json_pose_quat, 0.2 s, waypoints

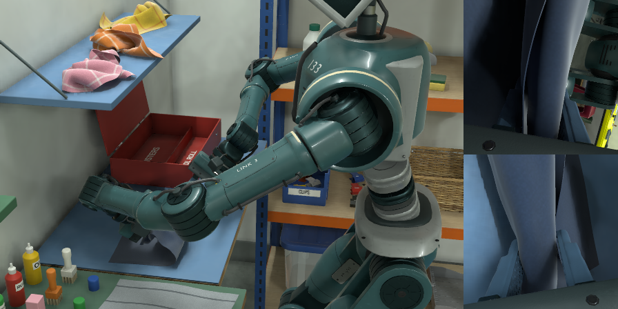R 410 -31 42, 58 32 -75, 79 0 61, 34. L 398 97 37, -74 -31 -59, -62 0 78, 26. Base. Camera 58 1268 799, 17 -89 -42, -98 -19 0
{"right": {"position": [0.410, -0.031, 0.042], "rotation": [0.118, 0.622, 0.699, 0.333], "gripper": 0.034}, "left": {"position": [0.398, 0.097, 0.037], "rotation": [0.403, 0.679, -0.579, -0.203], "gripper": 0.026}, "base": [0.000, 0.000, 0.000]}

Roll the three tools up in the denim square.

{"left": {"position": [0.397, 0.097, 0.037], "rotation": [0.403, 0.678, -0.580, -0.203], "gripper": 0.020}}
